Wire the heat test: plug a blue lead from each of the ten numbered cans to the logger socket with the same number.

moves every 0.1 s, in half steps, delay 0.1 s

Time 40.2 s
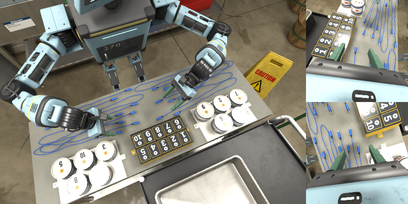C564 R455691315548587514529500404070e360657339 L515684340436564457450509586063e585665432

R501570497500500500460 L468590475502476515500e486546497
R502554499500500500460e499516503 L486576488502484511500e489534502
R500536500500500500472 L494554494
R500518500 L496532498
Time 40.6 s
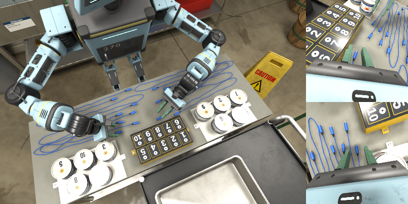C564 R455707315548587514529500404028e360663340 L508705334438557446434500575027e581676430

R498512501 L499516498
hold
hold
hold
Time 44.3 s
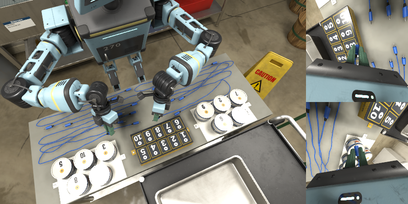C564 R452688305505587450587472459012e373644335 L502688323492595469525532591012e559645396

R486468462458468528500 L479490454497536448500
R485472460458468528500e484478505 L479492454496538447500
R484474458457468529500e483482506 L479498454494538448500
R483480457458468528500e475492508 L480504456495536449500
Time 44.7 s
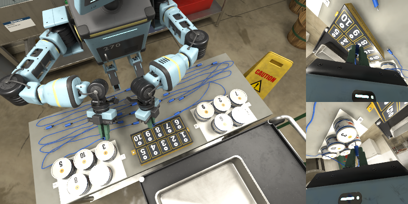C564 R449681297503567426598484490012e370640335 L498687313520591464560517578012e541637387

R486488457462470526500e475500508 L482512459495534454500
R488502465470478520500 L487518471495524465500
R493514476482488513500 L491522482496514479500
R496514486491494505500 L495516489499508491500
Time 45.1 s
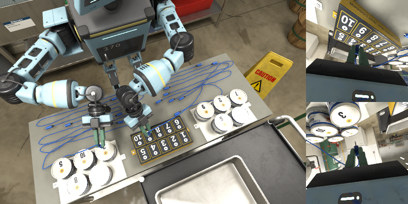C564 R446681289508550414600500509012e366641337 L495690306536582457576501565012e530637383

R498510492 L499512494
R498506497
R500502500
hold
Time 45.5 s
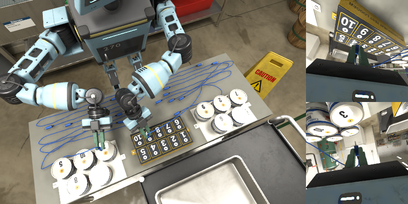C564 R446683288509549413599500511012e365642337 L494691305536582456577500564012e529637383

hold
hold
hold
R499514498
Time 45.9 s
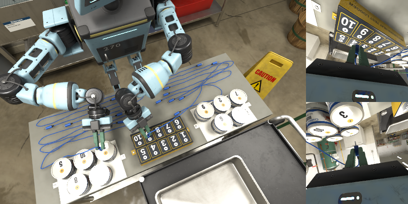C564 R446683288509549413599500510012e365641337 L494691305536582456577500564012e529637383

R498530497
R498538497
R499536498 L500502500
R500534500e506510499 L504512500
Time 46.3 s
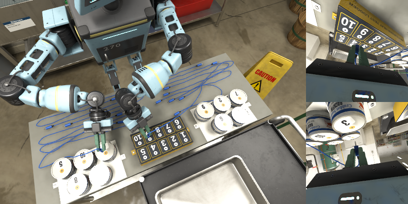C564 R446690288509549414599500511012e366646337 L494692305536582456577500564012e529638383

R500532500 L511522498
R500528500 L508524498
R500524500 L503522501
R500516500 L500514500
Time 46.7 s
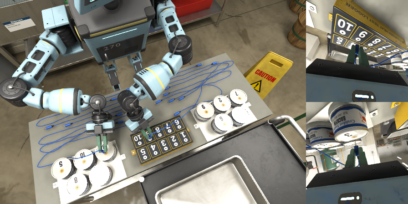C564 R446696288509549414599500511012e367648336 L496696305536582457577500564012e530640383

R498514501 L500514500
R500512500 L500514500
R500510500 L500512500
R500510500 L500512500
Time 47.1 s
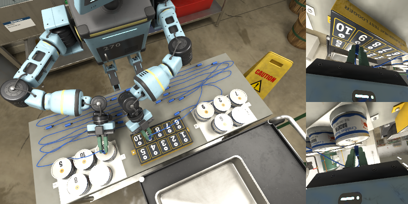C564 R446698288509549413599500511012e367649336 L496699305536582456577500564012e530641383

R499514498 L500514500
L500512500
hold
R501504497
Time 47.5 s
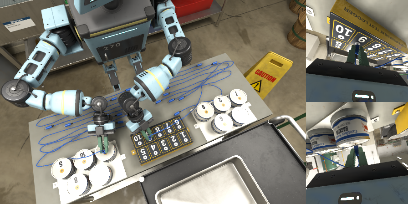C564 R446700288509549413599500511012e367650336 L496700305537582456577500564012e530642383

hold
R499506498 L500508500
R499512498 L500514500
R498518501 L500522500
R497524499 L501526502
R497528499 L501530502e499508498
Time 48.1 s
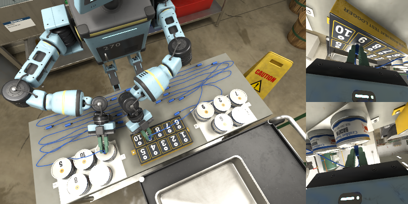C564 R446700288509548413599500511012e367651336 L496700305537582455577501564012e530643383

R497528499e503502498 L501530502
R496526500 L502528503
hold
R497524499
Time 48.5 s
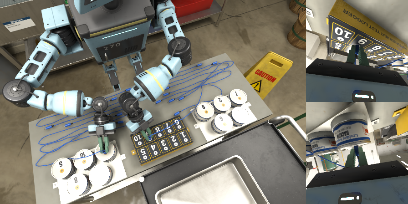C564 R445701288510547412599500511012e367651336 L496701305537581454577501564012e530643383

R497518499 L503522501
R497510499 L503514501
R499502498 L500506500
R500494500 L500496500
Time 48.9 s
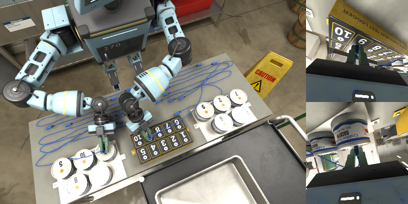C564 R446701288509549413599500511012e367651336 L496701305537582455577501564012e530643383

R500492500
L500494500
hold
hold
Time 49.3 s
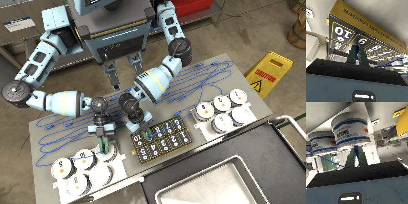C564 R446701288509550414599500511012e367650336 L496701305536583457577500564012e530643383

R500492500497502499510 L500496500497500499510
R500494500 L500498500
R500506504 L499504503
R499510503
